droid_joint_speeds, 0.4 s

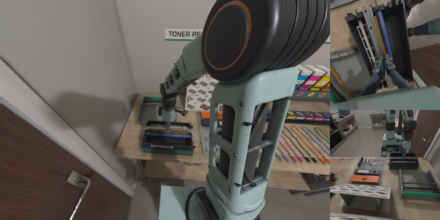R joints -21 17 3 121 -1 42 -66, 395 155 1012, 0 0 -100, -100 0 0, 1. Torso joints 423. Base. Camera 1 142 1562, 71 6 -70, 8 -100 0

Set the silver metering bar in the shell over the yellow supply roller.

[0.00, 0.03, 0.00, -0.01, 0.00, -0.02, 0.00, 1.00, 0.000, 0.000, 0.000, 0.000]
